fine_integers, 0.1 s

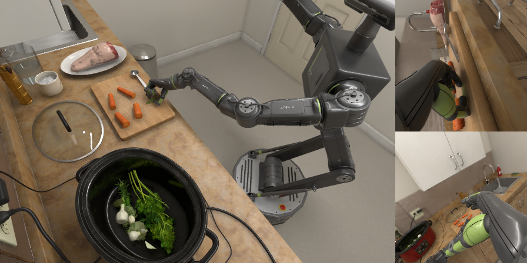R 322 -94 1409, 32 85 -41, 95 -25 21, 96, tips 15 -12 123, 21 106 124, 4 106 125, -13 107 122, -28 104 102. L 757 114 935, 46 61 -64, -83 55 -7, 12, tips 16 -24 106, 18 -58 109, 6 -43 74, -10 -41 66, -21 -39 60. Camera 461 821 1705, 6 -61 -79, -98 -18 7
32209,-9394,140898,-17103,-15064,-12980,9600,1492,-1201,12307,2112,10563,12425,394,10631,12533,-1256,10666,12163,-2816,10434,10224,75706,11382,93481,-11219,20153,4406,1210,1614,-2371,10607,1814,-5842,10886,620,-4320,7422,-1000,-4053,6573,-2093,-3855,5956

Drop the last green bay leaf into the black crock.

32269,-9373,140891,-17110,-15075,-12981,9600,1492,-1200,12307,2112,10562,12425,393,10631,12533,-1256,10666,12164,-2816,10434,10224,75609,11574,93087,-11238,20183,4470,916,1715,-2624,10557,1905,-5502,10726,616,-4324,7331,-1005,-4054,6484,-2102,-3889,5890
